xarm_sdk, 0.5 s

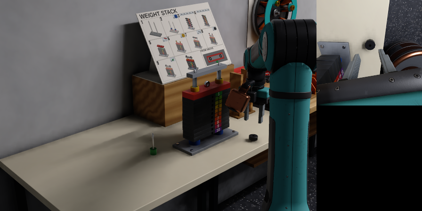R 532 -426 91, 0 0 -100, -95 -31 0, 44. Camera -451 761 719, 74 -57 -35, -61 -79 -3
arm.set_servo_cartesian([532.2, -426.3, 91.2, -179.9, 0.0, -71.8])
arm.set_gripper_position(343)

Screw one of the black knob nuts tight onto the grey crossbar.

arm.set_servo_cartesian([530.2, -427.8, 64.1, -179.9, 0.0, -71.4])
